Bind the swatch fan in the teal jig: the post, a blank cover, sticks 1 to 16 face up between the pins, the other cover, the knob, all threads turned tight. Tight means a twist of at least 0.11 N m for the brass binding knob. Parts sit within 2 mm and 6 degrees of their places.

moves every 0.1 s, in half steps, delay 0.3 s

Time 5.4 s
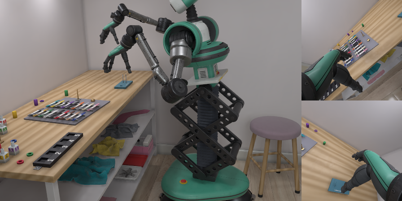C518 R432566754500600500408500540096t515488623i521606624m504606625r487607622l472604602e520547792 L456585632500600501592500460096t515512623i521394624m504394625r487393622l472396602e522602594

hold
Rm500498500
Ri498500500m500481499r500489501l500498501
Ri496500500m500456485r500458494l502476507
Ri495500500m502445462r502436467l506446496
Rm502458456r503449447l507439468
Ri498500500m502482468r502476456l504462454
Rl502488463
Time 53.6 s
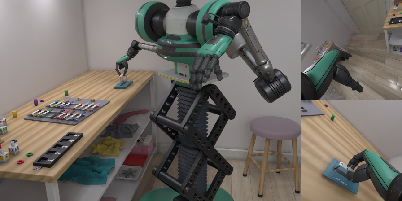C518 R447622774497600501402497518009t515534624i524559625m506558625r490543556l478542551e519572703 L538561479499600501579500561096t515512623i521394624m504394625r487393622l472396602e603578518

hold
hold
R502502500
R502504500
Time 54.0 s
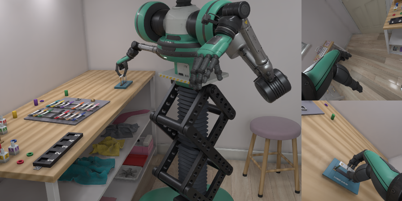C518 R447623774497600501402497518009t515534624i524559625m506558625r490543556l478542551e518572703 L538561479499600501579500561096t515512623i521394624m504394625r487393622l472396602e603578518

R500506500
R498506502
R498504502
R500504500
R500504500
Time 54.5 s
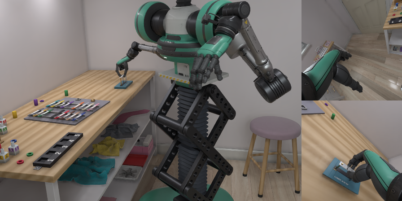C518 R447624774497600501402497518009t515534624i524559625m506558625r490543556l478542551e518573703 L538561479499600501579500561096t515512623i521394624m504394625r487393622l472396602e603578518

R500504500
hold
hold
hold
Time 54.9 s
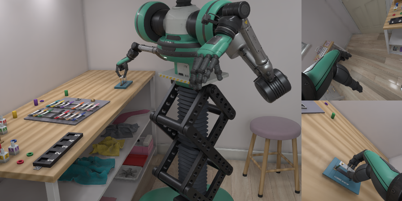C518 R447625775497600501402497518009t515534624i524559625m506558625r490543556l478542551e518573703 L538561479499600501579500561096t515512623i521394624m504394625r487393622l472396602e603578518

R500496500
R500494500
R500492500
hold
hold
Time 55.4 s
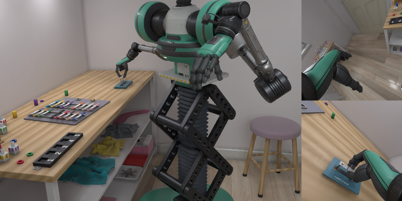C518 R447625775497600501402497518009t515534624i524559625m506558625r490543556l478542551e518573703 L538561479499600501579500561096t515512623i521394624m504394625r487393622l472396602e603578518

R500502500
R500504500
R500504500
R500504500
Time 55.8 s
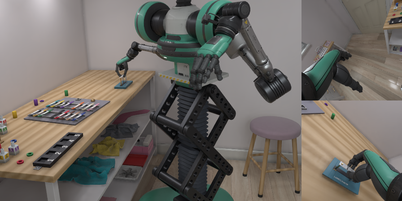C518 R447624775497600501402497518009t515534624i524559625m506558625r490543556l478542551e518573703 L538561479499600501579500561096t515512623i521394624m504394625r487393622l472396602e603578518

hold
R500502498
hold
hold
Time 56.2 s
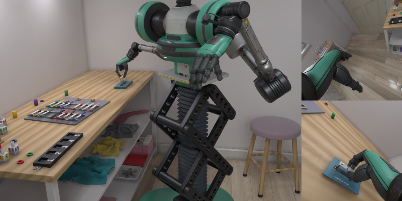C518 R447625775497600501402497518009t515534624i524559625m506558625r490543556l478542551e518573703 L538561479499600501579500561096t515512623i521394624m504394625r487393622l472396602e603578518

hold
R500506500502500500500
R500512498506500497500
R500522498510500497500
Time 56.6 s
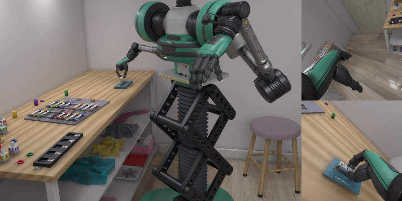C518 R447626774497600501402497518009t515534624i524559625m506558625r490543556l478542551e518573703 L538561479499600501579500561096t515512623i521394624m504394625r487393622l472396602e603578518

R500528498512500497500
R500530498514500497500
R498530496514500497500t500516494i498492497m500492496
R500524496512500497500
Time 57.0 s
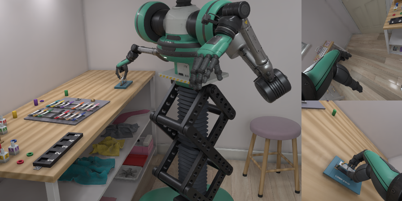C518 R447629774498600506402497518009t515534624i524559625m506558625r490543556l478542551e518574702 L538561479499600501579500561096t515512623i521394624m504394625r487393622l472396602e603578518

R500516498508500499500t500512496i498494498m500494497
R500508500504500500500t500504499i500498499m499498499
Rt501500500i501501500m499500500
R500500500500498500500t501499500i501502500m499501500
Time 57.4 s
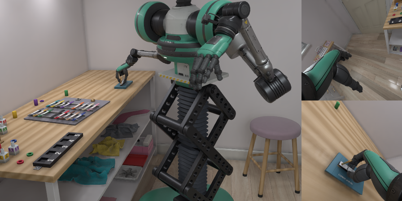C518 R447635774500599515402498518009t515534624i523559625m507558625r490543556l478542551e519577699 L538561479499600501579500561096t515512623i521394624m504394625r487393622l472396602e603578518

Rt500498500i500502500m500502500
Rt500498500i500502500m500503500
Rt500497500i500503500m500504500
Rm500504500r500498502l500499502
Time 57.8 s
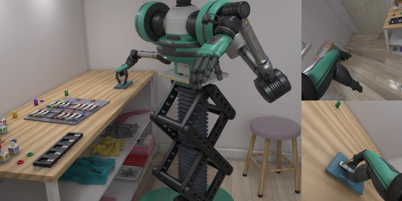C518 R447636774500599516402497517013t516532624i524560625m506559626r490543556l478542551e519577698 L538561479499600501579500561096t515512623i521394624m504394625r487393622l472396602e603578518

R500496500t499500500i500501501m500502500r500499504l500499503
R500478500t500501500r500497505l501498506
R500456500r500499506l500499504
R500436496l500500503
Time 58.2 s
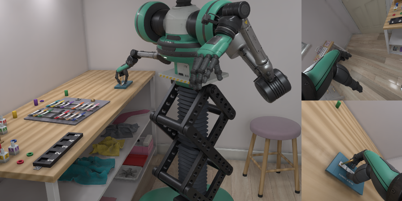C518 R447636774500599516402497517019t515529624i524563625m506564626r490542557l478541552e519577698 L538561479499600501579500561096t515512623i521394624m504394625r487393622l472396602e603578518

R495428488r500500504l500500502
R485436465
R475454440498502500500r500500502
R465474419496502500500l500500501
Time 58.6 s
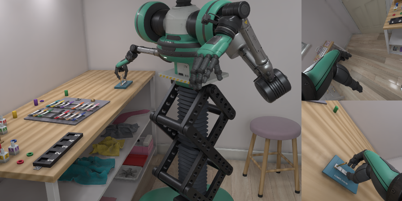C518 R446625773500599516402497517018t515531624i524563626m506564626r490540563l478540557e522575699 L538561479499600501579500561096t515512623i521394624m504394625r487393622l472396602e603578518

R460488405496504502500
R457498399496504502500
R457500399494504501500l501499501
R457500399494504501500
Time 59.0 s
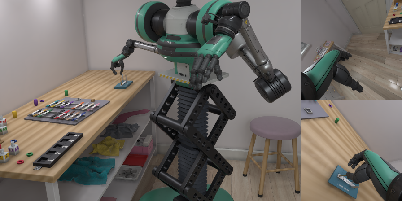C518 R441617760500599515402497519018t515531624i524563626m506564626r490540565l478540558e527575697 L538561479499600501579500561096t515512623i521394624m504394625r487393622l472396602e603578518

R457500401496504500500
R459500401494504503500
R459498399494506503500
R459498399494506501500
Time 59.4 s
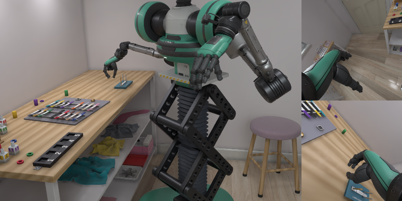C518 R431617738500599512403497522018t515531624i524563626m506564626r490540566l479539559e529580691 L538561479499600501579500561096t515512623i521394624m504394625r487393622l472396602e603578518

R459500399494506501500
R461500399494504503500
R463500397494504503500
R465498397496506500500e475514490
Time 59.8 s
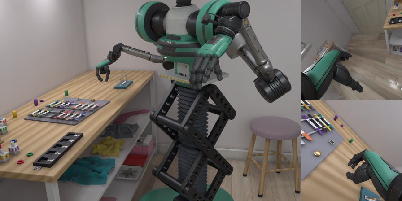C518 R423616716499600508404497527018t515531624i524563626m506564626r490540566l479539559e527585685 L538561479499600501579500561096t515512623i521394624m504394625r487393622l472396602e603578518

R467498396496506500500e480494522
R473502396496504502500e480482542
R479508395494504503500e474482542
R483518397494504501500e469498517
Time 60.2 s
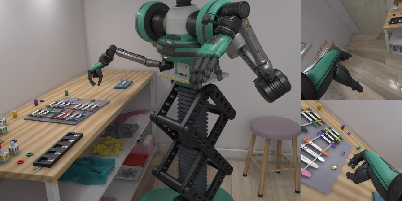C518 R415616694498600505405497531018t515531624i524563626m506564626r490540566l479539559e521590680 L538561478499600501579500561096t515512623i521394624m504394625r487393622l472396602e603578518

R485528397e469518485
R488538407496502500500e473528466
R489540419e479526464
R493536444498502500500e488518473
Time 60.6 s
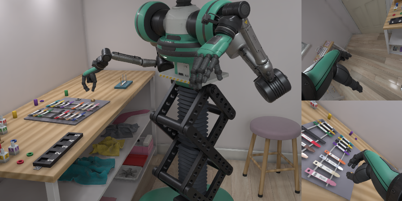C518 R411619672497600502406497534018t515531624i524563626m506564626r490540566l479539559e516588687 L538561479499600501579500561096t515512623i521394624m504394625r487393622l472396602e603578518

R497530468
R499522488e498500500
R500510496e497494512
R500504500
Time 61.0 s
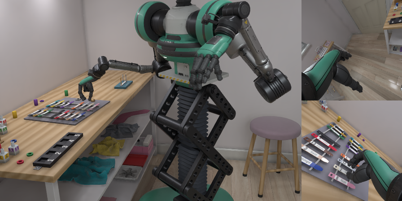C518 R409627657497600501406497535018t515531624i524563626m506564626r490540566l479539559e511593681 L538561478499600501579500561096t515512623i521394624m504394625r487393622l472396602e603578518

hold
hold
R498506502
R498514502
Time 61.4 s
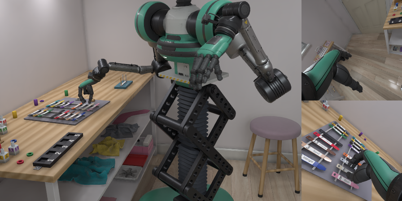C518 R409630655497600501406497535018t515531624i524563626m506564626r490540566l479539559e511593681 L538561479499600501579500561096t515512623i521394624m504394625r487393622l472396602e603578518

R496524502
R496530500500498500500
R498526500
R500518500
R500510500
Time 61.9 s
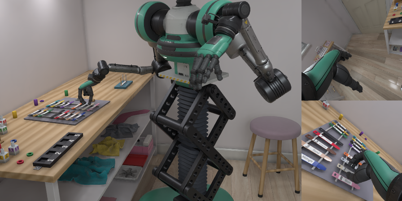C518 R408632656497600501406497535018t515531624i524563626m506564626r490540566l479539559e511593681 L538561479499600501579500561096t515512623i521394624m504394625r487393622l472396602e603578518

R500506500
hold
Rt500503500i500496500m500497500
Rt500505500i500493500m500494500
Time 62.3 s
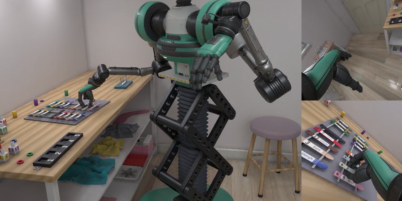C518 R408637656497600501406497534018t515531624i524563626m506564626r490540566l479539559e511593680 L538561479499600501579500561096t515512623i521394624m504394625r487393622l472396602e603578518

hold
Ri499493499m500494499
Rt500505499i499496499m500498499
Rt501512496i499494498m500496498r500500498l500501498
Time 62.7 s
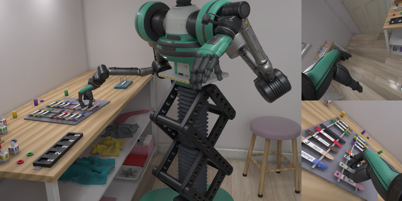C518 R408637656497600501406497534013t515533624i524560626m506561626r490540566l479539559e511593680 L538561479499600501579500561096t515512623i521394624m504394625r487393622l472396602e603578518

Rt502519493i498492496m500494496r500500497l500500497
R500498500t502519493m500493496l501500497
R500488500i498490496m499491496r500500497l501500498
R500474502r500500497l501501498
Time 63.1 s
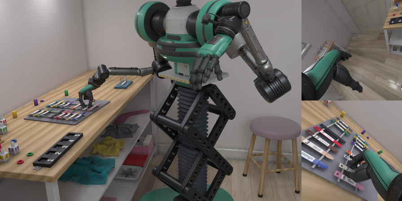C518 R408637656497600501406497534010t515533625i524557626m506559626r490540565l479539559e511593680 L538561479499600501579500561096t515512623i521394624m504394625r487393622l472396602e603578518

R501452512l500500498
R504434524t502518494r499500497l500500498e496488524
R506426550
R508430574r500501497l500501498
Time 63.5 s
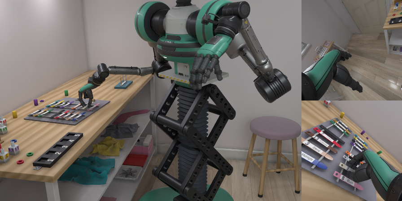C518 R408635656497600501406497534009t515534624i524558626m506559625r491540562l479540556e511593681 L538561479499600501579500561096t515512623i521394624m504394625r487393622l472396602e603578518

R512444591500498500500
R515460599
R515476605r499501498l500501499
R517490609500498500500
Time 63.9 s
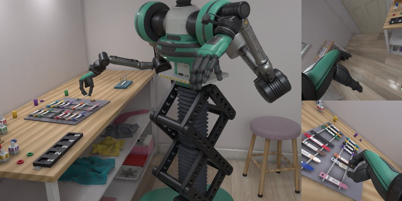C518 R409620666497600501406497534009t515534624i525557626m506559625r490540559l479540553e512589687 L538561479499600501579500561096t515512623i521394624m504394625r487393622l472396602e603578518

R523496608
R529498606t503518494r500502499l500501499
R535500603502498500500
R537502603e538462517
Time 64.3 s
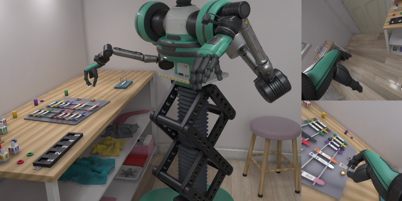C518 R412614688497600501406497533009t515534624i525557626m506559625r490542556l478541552e519583693 L538561479499600501579500561096t515512623i521394624m504394625r487393622l472396602e603578518

R539500603
R541500603
R543500603500498500500
R541500603
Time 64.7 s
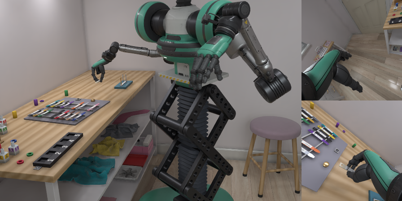C518 R419614710497600501405497531009t515534624i525557626m506558625r490543556l478542551e528576696 L538561479499600501579500561096t515512623i521394624m504394625r487393622l472396602e603578518

R541500603e504492504
R543500601e494506499
R543500599500498500500e490502505
R543500601502498500500e481502510
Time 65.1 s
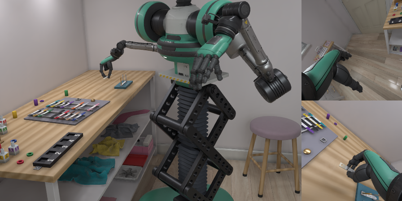C518 R428614732497600501405497530009t515534624i525557626m506558625r490543556l478542551e532569699 L538561479499600501579500561096t515512623i521394624m504394625r487393622l472396602e603578518

R543504599e473508510
R540506595e469500517
R535510579
R525512560
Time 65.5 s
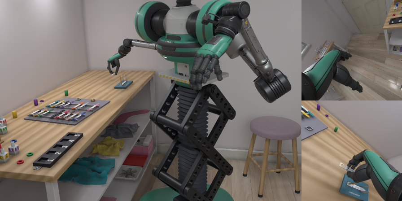C518 R437614754497600501404497529009t515534624i525557626m506558625r490543556l478542551e530570700 L538561479499600501579500561096t515512623i521394624m504394625r487393622l472396602e603578518

R515510537
R508506519
R505504508
R502502504
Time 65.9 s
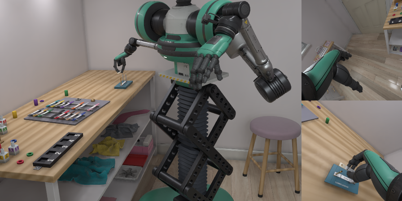C518 R445616771497600501404497529009t515534624i525557626m506558625r490543556l478542551e524569703 L538561479499600501579500561096t515512623i521394624m504394625r487393622l472396602e603578518

hold
hold
R500498500500498500500
hold
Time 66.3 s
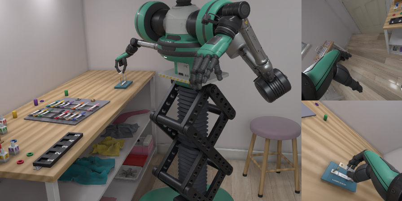C518 R446617774497600501404497529009t515534624i525557626m506558625r490543556l478542551e523569704 L538561479499600501579500561096t515512623i521394624m504394625r487393622l472396602e603578518

hold
R500502500500498500500
R502504500500496500500
R504506498500496500500
R504506498500496500500
